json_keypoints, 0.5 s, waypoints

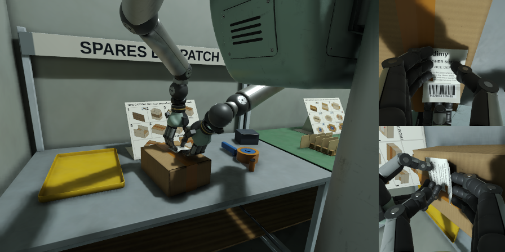R 500 -28 967, 75 7 -66, -66 -5 -75, 31, tips 0 -25 145, 23 23 147, 0 24 147, -23 23 147. L 576 -20 943, 0 -1 -100, 10 -100 1, 28, tips 0 24 145, 23 -22 147, 0 -22 146, -23 -23 147. Base. Camera -180 344 1247, 85 -47 -25, -47 -88 3
{"right": {"points": [410.2, -36.7, 1046.2, 516.8, -26.8, 986.3, 483.3, -29.3, 947.9], "thumb": [0.0, -24.5, 145.1], "index": [23.0, 22.7, 147.0], "middle": [0.0, 24.2, 147.2], "ring": [-23.0, 22.8, 146.9]}, "left": {"points": [575.8, -19.0, 1063.2, 578.6, -43.8, 943.4, 573.9, 3.5, 943.0], "thumb": [0.0, 23.6, 145.1], "index": [23.0, -21.7, 146.5], "middle": [0.0, -21.6, 146.5], "ring": [-23.0, -23.2, 146.6]}, "base": [0.0, 0.0, 0.000]}

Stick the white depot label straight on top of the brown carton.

{"right": {"points": [396.9, -37.5, 1050.9, 502.6, -27.9, 989.8, 470.1, -30.3, 953.0], "thumb": [0.0, -25.0, 145.0], "index": [23.0, 22.1, 146.2], "middle": [0.0, 22.4, 146.8], "ring": [-23.0, 22.9, 146.8]}, "left": {"points": [575.7, -17.7, 1059.8, 579.1, -42.9, 940.1, 574.4, 5.2, 939.6], "thumb": [0.0, 23.4, 145.2], "index": [23.0, -22.7, 146.6], "middle": [0.0, -22.6, 146.6], "ring": [-23.0, -27.1, 148.7]}}
